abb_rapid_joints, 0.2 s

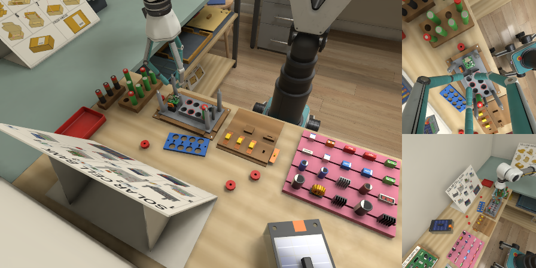R joints 93 67 -70 126 98 -104 -61, 496 -296 945, 0 1 -100, -52 85 1, 29, tips 0 -21 199, 18 10 199, -18 10 199. Torso joints 263. Base. Camera 939 54 1409, -52 -32 -79, -45 89 -7
MoveAbsJ [92.9,66.5,-70.5,125.8,98.3,-103.6,-61.3], vmax, fine, tool0;
g_MoveTo 28.6;
Set_thumb [0.0,-21.1,199.5];
Set_index [17.7,9.9,199.2];
Set_middle [-17.9,10.4,199.4];
Set_torso [262.8];
Set_base [0.0,0.0,0.0];

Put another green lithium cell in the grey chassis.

MoveAbsJ [90.8,75.9,-69.8,124.4,96.9,-103.1,-52.9], vmax, fine, tool0;
g_MoveTo 28.9;
Set_thumb [0.0,-21.0,199.6];
Set_index [17.8,9.6,199.1];
Set_middle [-18.1,10.8,199.9];
Set_torso [264.2];
Set_base [-0.1,0.0,0.0];
